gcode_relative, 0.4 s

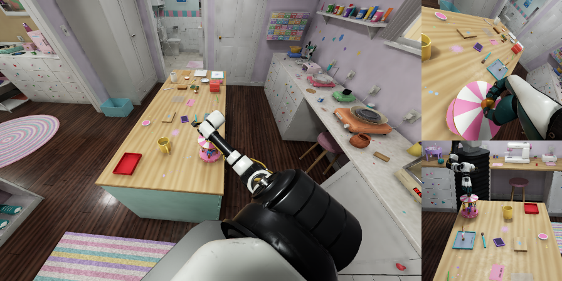R 501 -480 198, -1 0 -100, 82 -57 -1, 19, tips 16 28 124, 24 62 125, 6 63 125, -10 40 61, -21 40 55. Base. Head -44 47. Camera 49 -58 803, 50 -47 -73, -69 -72 0

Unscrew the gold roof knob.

G91 G1 X0.0 Y0.9 Z-0.3 A-0.1 B-0.2 C38.9 S4.0
M100 (thumb) 0.0 1.1 0.0
M100 (ring) 0.2 0.8 -3.0
M100 (little) -0.4 1.1 -2.4
